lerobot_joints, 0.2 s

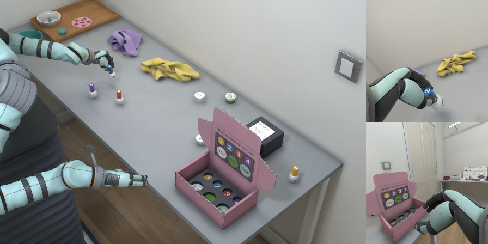R joints -49 18 9 134 -17 -31 119, 248 -416 963, 80 15 -58, 32 -93 18, 33, tips 13 16 104, 18 62 105, 4 62 105. L joints 26 39 -46 88 11 -63 117, 543 241 862, 37 -21 -91, -82 -53 -21, 11, tips 13 -26 104, 18 -50 105, 3 -51 105. Torso joints 360. Base. Camera -256 -1289 2070, 46 59 -67, 79 -61 0
{"right_j1.pos": -48.8, "right_j2.pos": 18.1, "right_j3.pos": 8.8, "right_j4.pos": 133.9, "right_j5.pos": -16.9, "right_j6.pos": -30.6, "right_j7.pos": 119.4, "right_grip.pos": 41, "right_thumb_x.pos": 12.6, "right_thumb_y.pos": 16.4, "right_thumb_z.pos": 104.3, "right_index_x.pos": 17.7, "right_index_y.pos": 62.3, "right_index_z.pos": 105.2, "right_middle_x.pos": 3.5, "right_middle_y.pos": 62.2, "right_middle_z.pos": 105.1, "left_j1.pos": 26.3, "left_j2.pos": 38.5, "left_j3.pos": -45.5, "left_j4.pos": 87.9, "left_j5.pos": 10.7, "left_j6.pos": -62.6, "left_j7.pos": 117.3, "left_grip.pos": 14, "left_thumb_x.pos": 13.0, "left_thumb_y.pos": -26.3, "left_thumb_z.pos": 104.3, "left_index_x.pos": 18.0, "left_index_y.pos": -49.7, "left_index_z.pos": 104.7, "left_middle_x.pos": 2.8, "left_middle_y.pos": -50.8, "left_middle_z.pos": 105.1, "t1.pos": 359.6, "forward.pos": 0.0, "left.pos": 0.0, "turn_left.pos": 0.0}

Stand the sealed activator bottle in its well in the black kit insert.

{"right_j1.pos": -45.0, "right_j2.pos": 20.6, "right_j3.pos": 1.8, "right_j4.pos": 133.7, "right_j5.pos": -18.7, "right_j6.pos": -33.1, "right_j7.pos": 115.3, "right_grip.pos": 42, "right_thumb_x.pos": 12.8, "right_thumb_y.pos": 16.6, "right_thumb_z.pos": 104.3, "right_index_x.pos": 17.7, "right_index_y.pos": 61.9, "right_index_z.pos": 105.3, "right_middle_x.pos": 3.4, "right_middle_y.pos": 62.4, "right_middle_z.pos": 105.3, "left_j1.pos": 26.8, "left_j2.pos": 45.8, "left_j3.pos": -44.6, "left_j4.pos": 96.7, "left_j5.pos": 20.3, "left_j6.pos": -63.5, "left_j7.pos": 112.1, "left_grip.pos": 0, "left_thumb_x.pos": 13.9, "left_thumb_y.pos": -42.3, "left_thumb_z.pos": 99.3, "left_index_x.pos": 17.0, "left_index_y.pos": -41.3, "left_index_z.pos": 102.2, "left_middle_x.pos": 3.8, "left_middle_y.pos": -45.3, "left_middle_z.pos": 103.1, "t1.pos": 359.8, "forward.pos": 0.0, "left.pos": 0.0, "turn_left.pos": 0.0}
